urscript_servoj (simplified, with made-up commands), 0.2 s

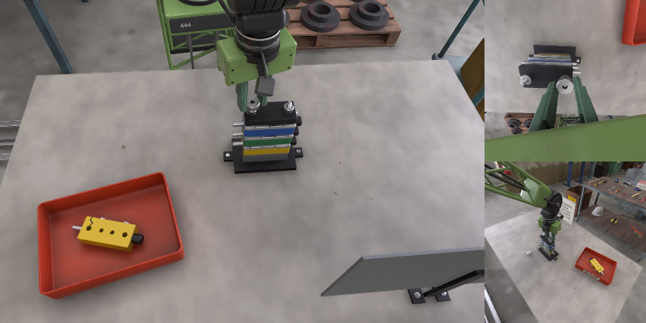R joints -1 26 99 0 55 171, 807 8 169, 0 0 -100, 17 -98 0, 27. Torso joints 631. Base. Camera 1205 -108 638, -52 13 -85, 21 98 3
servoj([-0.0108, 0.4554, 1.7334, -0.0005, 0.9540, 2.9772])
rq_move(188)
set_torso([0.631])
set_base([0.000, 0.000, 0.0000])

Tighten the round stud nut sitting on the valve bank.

servoj([-0.0108, 0.4554, 1.7334, -0.0008, 0.9539, 2.8552])
rq_move(150)
set_base([0.000, 0.000, -0.0001])
